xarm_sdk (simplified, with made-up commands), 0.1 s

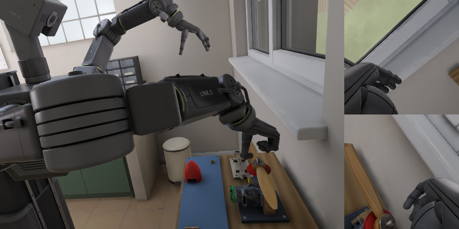R 593 -90 145, 0 0 -100, 93 36 0, 22, tips 13 15 91, 13 63 92, 5 36 62, -9 34 55, -18 33 49. L 480 305 386, 0 0 -100, -100 0 0, 81, tips 13 10 103, 18 -89 104, 3 -90 105, -11 -90 102, -24 -88 86. Base. Camera 450 -599 448, -9 94 -31, 99 5 -15
right.set_servo_cartesian([593.5, -90.0, 145.3, 180.0, 0.3, 111.2])
right.set_gripper_position(236)
right.move_thumb(13.3, 14.9, 90.8)
right.move_index(13.4, 63.5, 91.5)
right.move_middle(5.5, 36.2, 62.1)
right.move_ring(-8.7, 34.5, 54.7)
right.move_little(-18.2, 32.8, 49.4)
left.set_servo_cartesian([480.3, 305.5, 386.5, 179.9, -0.1, -90.0])
left.set_gripper_position(850)
left.move_thumb(12.6, 10.3, 103.3)
left.move_index(17.7, -89.0, 104.3)
left.move_middle(3.3, -89.5, 105.2)
left.move_ring(-10.6, -90.1, 102.1)
left.move_little(-23.6, -87.9, 85.7)
base.move(0.0, 0.0, 0.0)

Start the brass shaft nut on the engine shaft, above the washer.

right.set_servo_cartesian([594.8, -93.5, 158.6, 180.0, 0.3, 111.2])
right.set_gripper_position(240)
right.move_thumb(13.2, 15.0, 90.8)
right.move_index(13.2, 63.8, 91.0)
right.move_middle(5.5, 36.2, 62.2)
right.move_ring(-8.7, 33.5, 55.5)
right.move_little(-18.1, 32.9, 49.9)
left.set_servo_cartesian([480.1, 305.5, 386.5, 179.8, -0.1, -90.0])
